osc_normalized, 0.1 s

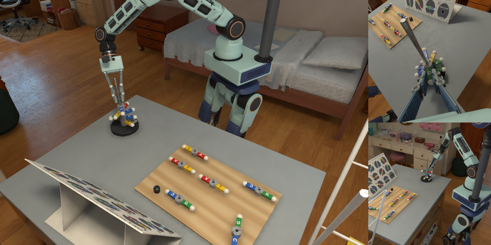R 600 -70 980, 14 53 -84, 97 -26 0, 15. Base. Camera 892 942 1641, -42 -66 -63, -84 55 -2

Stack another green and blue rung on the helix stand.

[0.000, 0.000, 0.000, 0.000, 0.000, 0.000, 0.48, 0.000, 0.000, 0.000]
